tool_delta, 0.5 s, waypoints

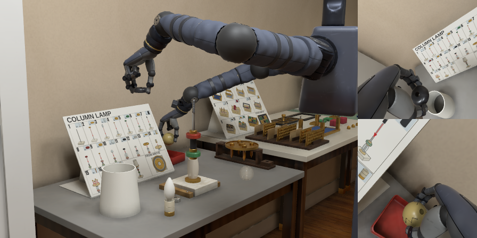R -42 455 1954, 0 100 0, -84 0 54, 48, tips 15 15 125, 24 78 126, 6 77 125, -10 43 56, -22 42 51. L -116 174 1412, 0 100 0, 85 0 -52, 36, tips 15 -21 124, 23 -72 125, 6 -73 125, -10 -43 56, -22 -42 51. Base. Camera 560, 0 19 98, 100 0 0

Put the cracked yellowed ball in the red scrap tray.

R503497519500500500485t501519497i499490499m500490498r500500500l500500500 L500501499500500500485t501483496i499508498m500509497r500501500l500500500 B500500500
